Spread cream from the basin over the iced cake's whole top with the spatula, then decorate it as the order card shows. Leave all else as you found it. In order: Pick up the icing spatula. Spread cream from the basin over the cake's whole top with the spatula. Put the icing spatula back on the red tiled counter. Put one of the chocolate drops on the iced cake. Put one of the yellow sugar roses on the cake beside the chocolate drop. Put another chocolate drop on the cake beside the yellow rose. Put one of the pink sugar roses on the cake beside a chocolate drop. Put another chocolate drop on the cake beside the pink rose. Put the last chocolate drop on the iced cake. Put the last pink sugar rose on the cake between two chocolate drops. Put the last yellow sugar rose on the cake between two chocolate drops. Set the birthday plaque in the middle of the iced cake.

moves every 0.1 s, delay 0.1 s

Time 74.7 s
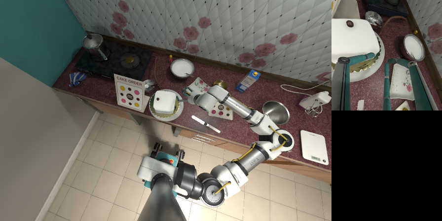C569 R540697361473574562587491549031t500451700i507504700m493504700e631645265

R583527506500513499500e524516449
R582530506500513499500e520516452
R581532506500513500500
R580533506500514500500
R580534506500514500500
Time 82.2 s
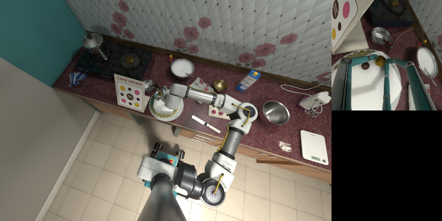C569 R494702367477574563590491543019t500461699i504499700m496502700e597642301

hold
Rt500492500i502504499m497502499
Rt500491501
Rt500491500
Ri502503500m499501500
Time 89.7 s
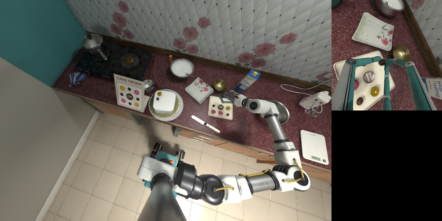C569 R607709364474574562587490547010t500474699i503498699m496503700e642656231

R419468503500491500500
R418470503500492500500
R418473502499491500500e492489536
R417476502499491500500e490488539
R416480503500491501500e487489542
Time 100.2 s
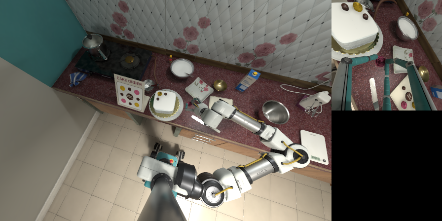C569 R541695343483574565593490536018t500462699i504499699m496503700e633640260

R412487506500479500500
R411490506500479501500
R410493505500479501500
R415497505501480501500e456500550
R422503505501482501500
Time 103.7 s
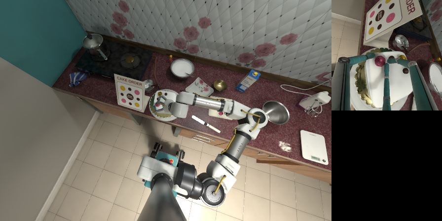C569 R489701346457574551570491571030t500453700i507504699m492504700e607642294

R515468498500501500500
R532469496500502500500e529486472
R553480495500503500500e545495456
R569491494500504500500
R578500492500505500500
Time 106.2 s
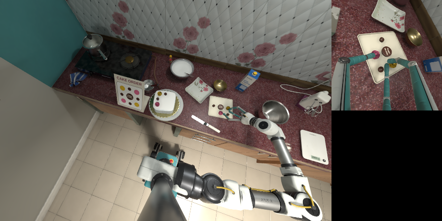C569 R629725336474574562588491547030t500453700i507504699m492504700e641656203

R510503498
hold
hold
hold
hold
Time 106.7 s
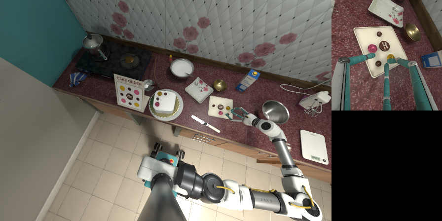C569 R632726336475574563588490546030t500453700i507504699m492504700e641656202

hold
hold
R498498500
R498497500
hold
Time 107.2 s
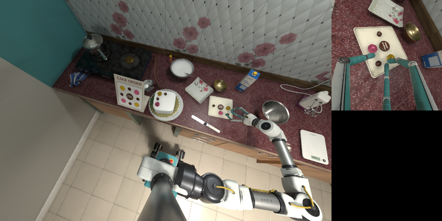C569 R632726336475574563588490546030t500453700i507504699m492504700e641656202

hold
hold
R498510499499500500500t500503500i498499500m503498500
R498520499t500505500i496498500m505497500
R499525499t500505500m505497500
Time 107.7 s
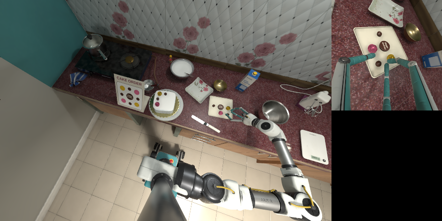C569 R632728336475574562588491546026t500456700i506503700m494503700e641657203

R499521500t500505500i496498500
R499512499t500505500m503499499
R499505499t500505500
Rt500505500i497499499
Rt500505500
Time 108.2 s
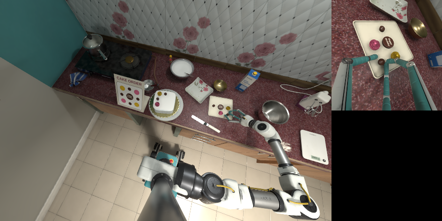C569 R632734336475574562588491546019t500464700i505502700m495502700e641658204

Rt500505500
Rt500505500
Rt500505500
Rt500505500
Rt500505500
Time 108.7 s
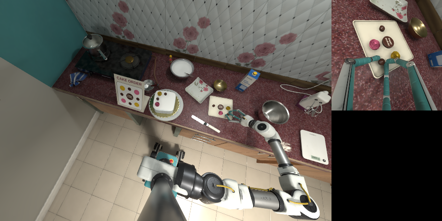C569 R632734336475574562588491546014t500471700i505502700m495502700e641658204

Rt500502499i495498498m506498498
Rt500506498i489495495m511494495
Rt500507498i488494495m513493495
R498491500i487494495m513493494
R498479500t500507498
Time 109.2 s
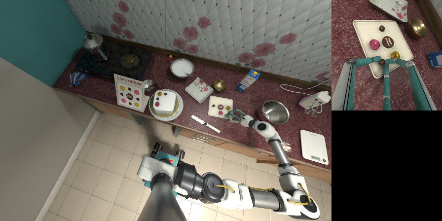C569 R632734336475574562588491546011t500474699i503499699m495502700e641658204

R491465500m514493494
R477454501500499500500t500506499i489497496m513493495
R458451502500497500500
R438454503499495500500
R425459503499494500500
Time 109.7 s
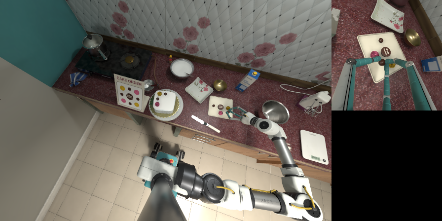C569 R621718337474574562587491548010t500474699i503499699m495503701e641656203

R418462503500494500500m513493494
R416464503500494500500
R415464503500494500500
R413466504500494500500e503496538
R413469504500494500500e502495545
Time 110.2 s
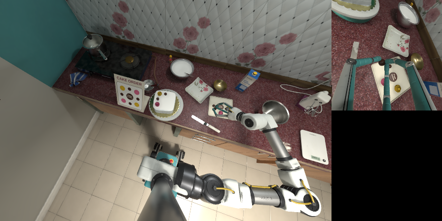C569 R587703338469575559583491555010t500474699i503499699m495503700e642655213

R412473503500494500500e500493552
R411477503500494501500
R410480503500493501500
R409484503500493501500
R409487504500493500500e481489577
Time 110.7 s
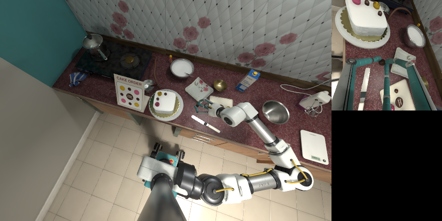C569 R551694339464574556578491562010t500474699i503499699m495503700e641652239

R408491503500494500500
R408493503500494500500
R408495503500494500500
R412498503500494500500e454489575
R419503503500494500500
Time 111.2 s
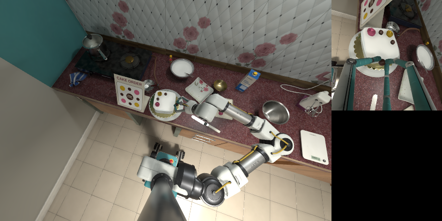C569 R515692340459575552572491569010t500474699i503499699m495503700e626647273

R437512501
R461523500
R481527499
R494524499501499501500
R498517498
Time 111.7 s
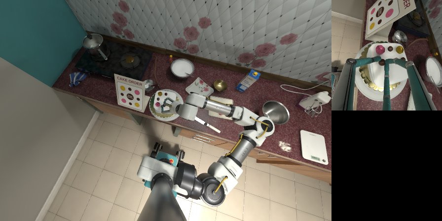C569 R499700341457575551570491571010t500474699i503499699m495503700e616650286

hold
hold
hold
hold
hold
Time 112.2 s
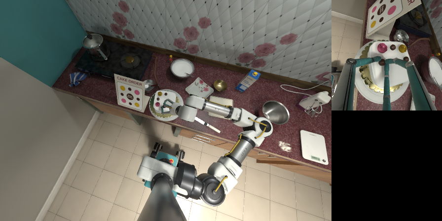C569 R499703341457574551569491572010t500474699i503499699m495503700e617651286

hold
hold
R498500500
hold
hold
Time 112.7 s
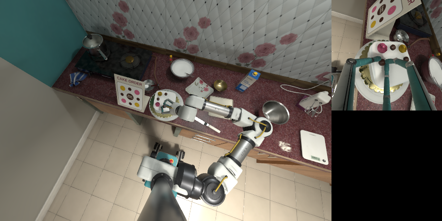C569 R499703341457574551569491572010t500474699i503499699m495503700e616651286

hold
R499499499
Rt500494500i502504500m497502499
hold
Rt500494500i502504500
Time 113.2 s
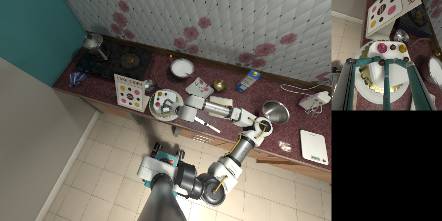C569 R499703341457574551569491572016t500470699i504501699m493504700e616651286

Rt500493501i503503501
Rt500493500i503502500
Rt500493500
hold
hold
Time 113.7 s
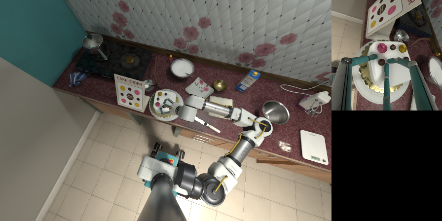C569 R499703341457574551569491572026t500460699i508504699m492504700e617651286

hold
hold
R499487499
R501475500500501499500
R516467501500505499500
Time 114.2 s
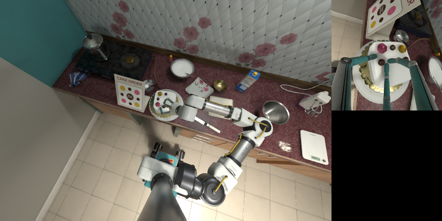C569 R499700341457574551570491571026t500460699i508504699m492504700e617650286

R534468502500509499500e519481476
R556480504500515500500e532489460
R572493506500519500500e539498449
R580505507500521500500e541505442
R583511507500521500500
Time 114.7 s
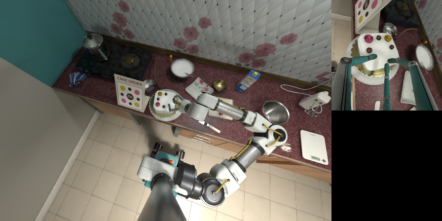C569 R522693344468574559582491556026t500460699i508504699m492504700e628646271

R583517507500522500500
R583522507500522500500
R581527508500522499500
R580530508500521499500
R579534508500521499500e515512452
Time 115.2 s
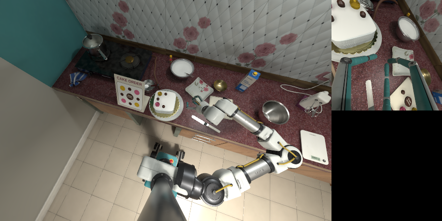C569 R557702348487574566595491529026t500460699i508504699m492504700e638651249

R578536508500521499500
R578538507500521499500
R576538507500520499500
R572537507500519499500
R565532507500517500500
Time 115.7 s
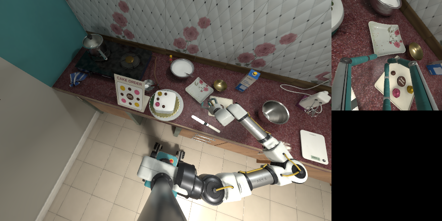C569 R590718352506574566600491501026t500460699i508504699m492504700e642657235

R551525505500514500500
R537518503500510499500
R521510502500506499500
R510505501
hold
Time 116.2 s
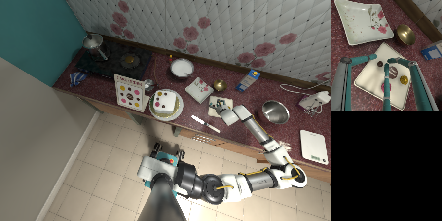C569 R606726354515575565599491488026t500460699i508504699m492504700e642659232

hold
hold
hold
R500509499t500502500i498499500m502499500
R500519499t500505500i496498500m504497500e500503500
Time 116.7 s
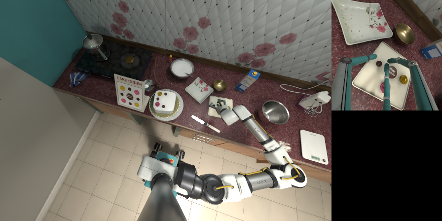C569 R606727354515575565599491488025t500460699i508504699m493504700e642659232

R501524499
R500520500501501500500t500504500i496498500m504498500
R499512499t500504501
R498505499t500504500
Rt500505500
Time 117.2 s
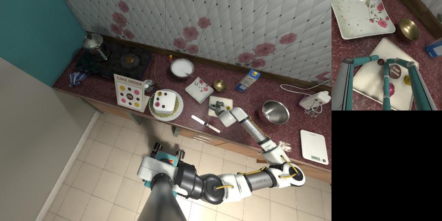C569 R607734353516574565599491487016t500467700i505502700m495502700e642660232

Rt500506500
hold
Rt500505500
Rt500503499i494497497m507497497
Rt500507498i489494495m512493495
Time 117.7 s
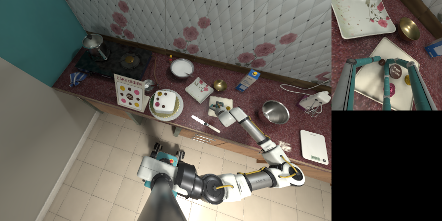C569 R607734353516574565599491487013t500473700i505502700m495503701e642661233

Ri488494495
Rt500507498i488495495m513492494
R499492500t500507498i488497496m513492494
R499481500i489497496
R494467499500498500500t500506499
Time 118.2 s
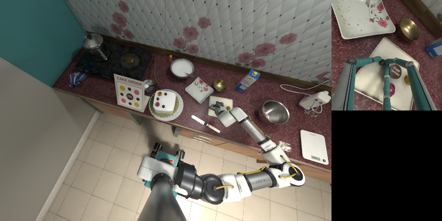C569 R607732353516574565599491487010t500475699i503498699m496503700e642660232

R484455499500496500500
R469449499500491500500
R452449499500486500500
R438451499500482499500e499486514
R431453498500480499500e496485522
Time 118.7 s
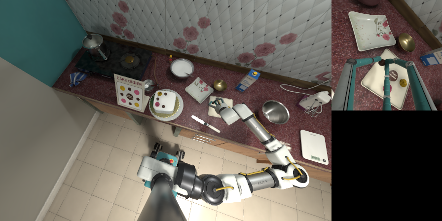C569 R593714354507574567600491500010t500475699i503498699m496503700e641655235

R427456498500478500500e494486526
R425460498499478500500e494487529
R424464499500477500500e491489533
R422468499500477500500e489490537
R420474499500476500500e487493540
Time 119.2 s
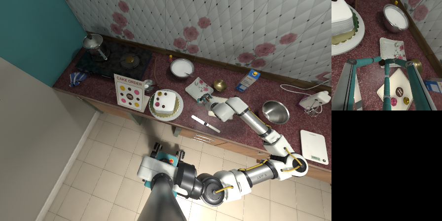C569 R562698353487574566595490530010t500475699i503498699m496503700e638649248

R418480499500475501500e483494543
R417485500500475501500
R416489500500475501500
R421496500500477500500
R430504499500479500500
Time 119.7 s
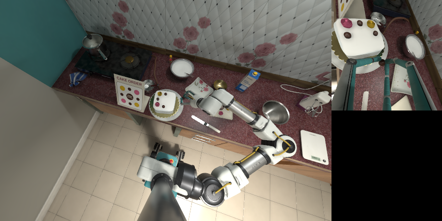C569 R527692352465575557579491561010t500475699i503498699m496503700e629647269

R448513499500485500500
R469523499500491501500
R486526499
R495523499
R498515499501499500500
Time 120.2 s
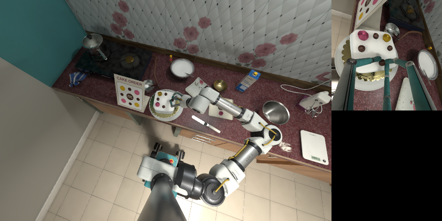C569 R514700352458575552570491571010t500475699i503498699m496503700e624652276

R498508499
hold
hold
hold
hold
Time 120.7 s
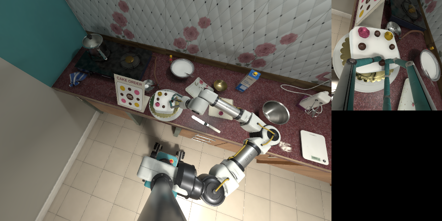C569 R514702352457574552570490571010t500475699i503498699m496503700e624654276

Rt500495500i503505500m497501499
Rt500492501
Rt500491502i503505501
Rt500491501i503504501
Rt500493500m499500500
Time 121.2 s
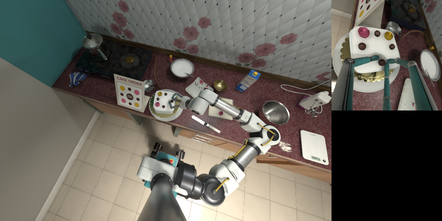C569 R514702352457574552570490571021t500465701i506503699m493504699e624654276

hold
Rt500494500
Rt500494500
Rt500494500
Rt500495499
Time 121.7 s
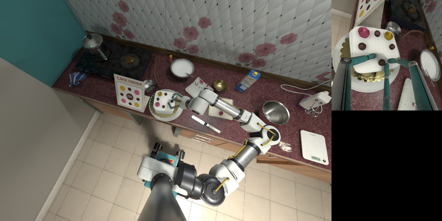C569 R514702352457574552570490571029t500455700i508504699m492504699e624654276

Rt500496499
hold
hold
hold
hold
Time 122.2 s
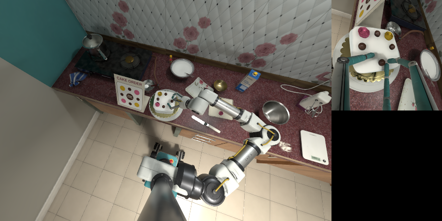C569 R514702352457574552570490571032t500451699i508504699m492504699e624654276

R499487499e502491497
R502475499500501500500
R515467497500504500500
R533468493500507500500
R555480490500511500500
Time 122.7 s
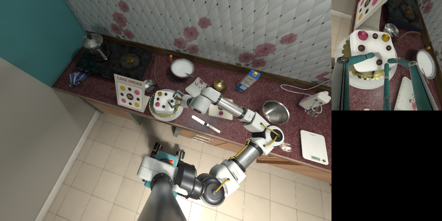C569 R519694351459574553572491568032t500451699i508504699m492504699e627649273

R571493486500515500500
R579504485500517500500e534506430
R582512485500518500500e530505426
R582517485500518499500
R581522486499518499500
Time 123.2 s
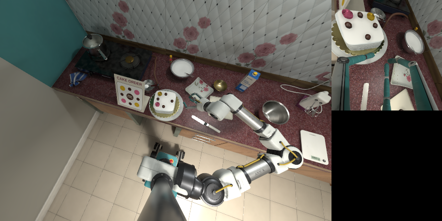C569 R551695347472574561586491551032t500451699i508504699m492504699e639650247

R580526486499517499500
R579530486499517500500
R578533486500517500500
R577536486500517500500
R577538487500517499500
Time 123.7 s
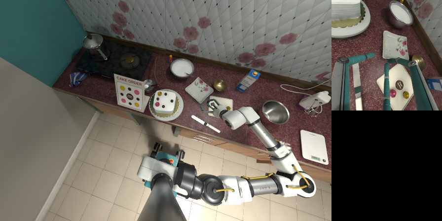C569 R584708342487574566595491529032t500451699i508504699m492504699e643654221

R576538487500516499500
R571535488500515499500
R564531489500514499500
R549525491500511499500
R535518493500508499500
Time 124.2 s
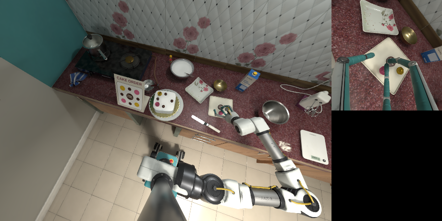C569 R613722338501574567599491509032t500451699i508505699m492504699e642656207

R520510496
R510504498500503500500
hold
hold
R499499499
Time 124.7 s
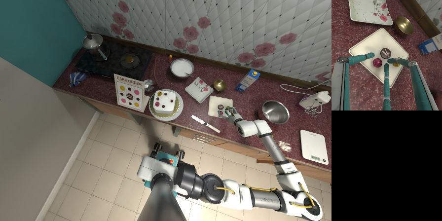C569 R619725337504574567599491504032t500451699i508505699m492504699e641656205

hold
hold
R499510499t500505500i496498500m504498500
R499520498
R499525498500500499500t500505500i496498500m504498500
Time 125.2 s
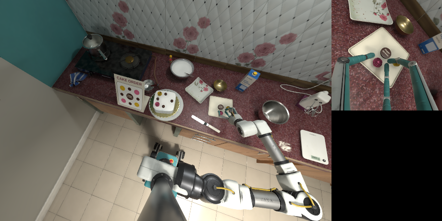C569 R619728337504574567600491504026t500455699i506503700m494503700e642656205

R499520498t500505500i496498500m504498500
R498512499
Rt500505500
Rt500502500i495498498m505498498
Rt500505499i490495495m510495495
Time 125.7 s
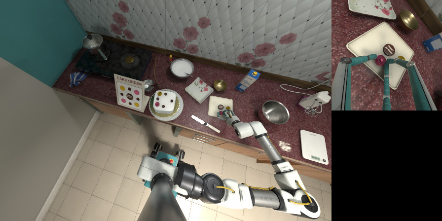C569 R619733337504574567599490504021t500460699i505502701m495502701e642657206

Rt500510499i485492493m515492493
Rt500511498i484492492m516492492
Ri483492493m516492493
hold
Rt500506499i488495495m512494495
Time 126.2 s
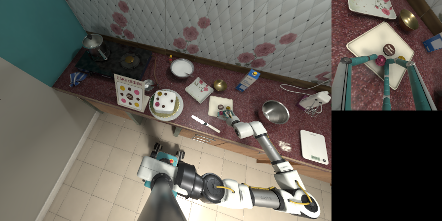C569 R619734337504574567599490504019t500461699i504500700m496502700e642657206

hold
R499493500
R499482500
R493468501500498500500
R483455504500496500500
